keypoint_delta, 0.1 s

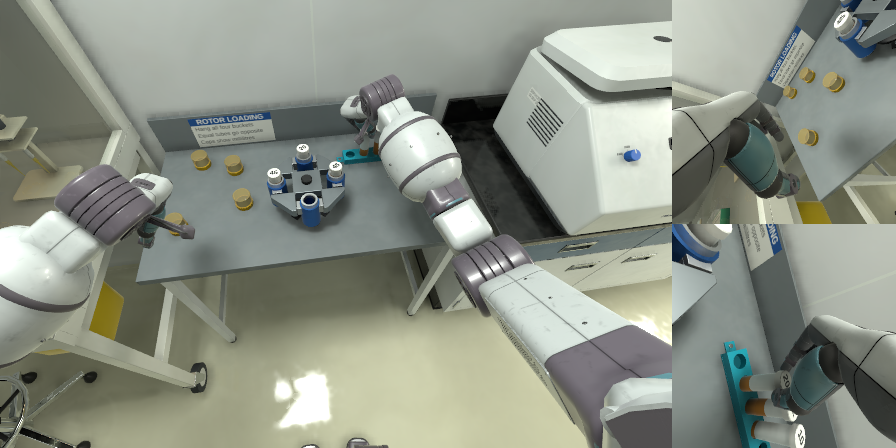R 88 620 775, 35 87 34, -69 -1 72, 15, tips 21 32 153, 23 81 154, 9 54 90. L -383 533 365, -42 91 -1, 6 1 -100, 41, tips 21 -16 153, 21 -100 155, 8 -55 93. Base. Camera 1500, 0 83 56, 100 0 0

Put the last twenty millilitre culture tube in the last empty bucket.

R500499500490499511510499489t502516496i502485497m500500496 L500500500500500504500500496t500500501i500501500m500500500 B500500500
